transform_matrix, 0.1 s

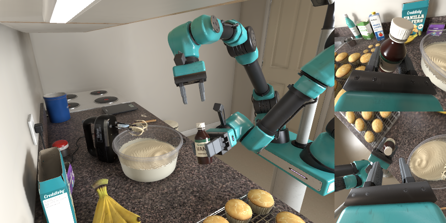R 691 86 294, 5 45 -89, 87 -46 -19, 43. L 695 153 157, 95 31 -7, 27 -91 -33, 44. Camera 991 590 467, -36 -87 -35, -92 39 -2
right matrix: 0.494 0.868 0.046 0.691 0.765 -0.459 0.452 0.086 0.414 -0.188 -0.891 0.294; gripper: 0.043
left matrix: 0.168 0.266 0.949 0.695 -0.292 -0.906 0.306 0.153 0.942 -0.328 -0.075 0.157; gripper: 0.044

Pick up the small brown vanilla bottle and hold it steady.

right matrix: 0.494 0.868 0.047 0.692 0.764 -0.459 0.452 0.095 0.414 -0.187 -0.891 0.275
left matrix: 0.165 0.264 0.950 0.691 -0.376 -0.874 0.308 0.152 0.912 -0.408 -0.045 0.166; gripper: 0.034
